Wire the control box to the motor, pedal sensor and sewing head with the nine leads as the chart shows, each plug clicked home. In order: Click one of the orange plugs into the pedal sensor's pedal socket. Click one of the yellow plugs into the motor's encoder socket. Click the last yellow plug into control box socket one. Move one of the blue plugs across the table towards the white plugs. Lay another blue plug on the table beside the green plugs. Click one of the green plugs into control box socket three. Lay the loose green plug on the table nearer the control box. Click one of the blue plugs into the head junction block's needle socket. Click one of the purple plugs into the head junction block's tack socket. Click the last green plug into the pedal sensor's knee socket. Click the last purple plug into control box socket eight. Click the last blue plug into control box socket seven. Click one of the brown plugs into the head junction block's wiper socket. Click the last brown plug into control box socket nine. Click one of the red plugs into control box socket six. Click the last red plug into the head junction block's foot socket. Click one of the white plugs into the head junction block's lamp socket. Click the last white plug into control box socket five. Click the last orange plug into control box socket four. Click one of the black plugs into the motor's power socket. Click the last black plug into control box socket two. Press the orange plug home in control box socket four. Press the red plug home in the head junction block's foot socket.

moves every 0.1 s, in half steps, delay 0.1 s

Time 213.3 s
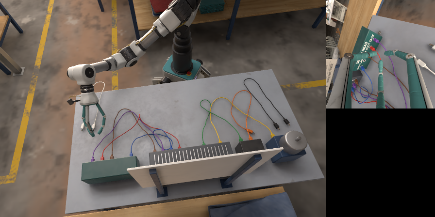C561 R406732347504567426496574567027t500480699i517510699m482510699e440730466

R454508615504508500500e488520570
R454524608504508500500e496524568
R462552585504508500500e506532554
R471574557504508500500e517538541
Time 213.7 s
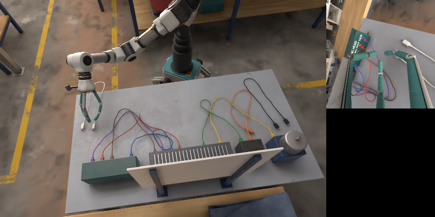C561 R397734367500569428500572569027t500480699i517510699m482510699e438735480

R483580526e520536523
R494568506e518528508
R499542498e512516497
hold
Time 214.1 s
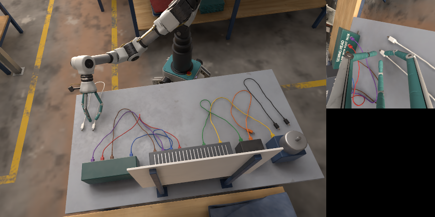C561 R394748371498570429502571570027t500480699i517510699m482510699e441741486

hold
hold
hold
R502510487500502500500
R502522476501504502500t500502500i498499500m501499500
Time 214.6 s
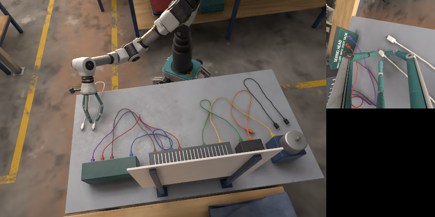C561 R394749371498570429502571570027t500480699i517510699m482510699e441742486

R503534470t500504500i496498500m503498500
R503536477t500504500
R502526487500500500500t500504500i497498500m503498500
Rt500504500i497498500m503498500
